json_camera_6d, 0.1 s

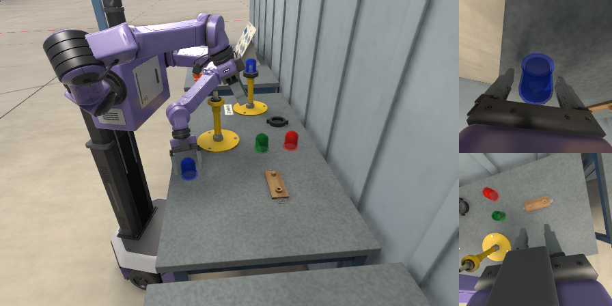R 39 -169 813, 44 75 50, -1 56 -83, 36. L -159 62 1031, 16 97 18, 95 -20 25, 84. Base. Camera 1418, -3 -83 -56
{"right": {"position": [0.039, -0.169, 0.813], "rotation": [0.898, -0.359, -0.254, -0.011, 0.558, -0.830], "gripper": 0.036}, "left": {"position": [-0.159, 0.062, 1.031], "rotation": [-0.278, -0.130, 0.952, 0.947, -0.201, 0.250], "gripper": 0.084}, "base": [0.000, 0.000, 0.000]}

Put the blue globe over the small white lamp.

{"right": {"position": [0.040, -0.169, 0.813], "rotation": [0.898, -0.359, -0.254, -0.011, 0.558, -0.830], "gripper": 0.036}, "left": {"position": [-0.158, 0.062, 1.031], "rotation": [-0.282, -0.130, 0.951, 0.947, -0.194, 0.255], "gripper": 0.051}, "base": [0.000, 0.000, 0.000]}
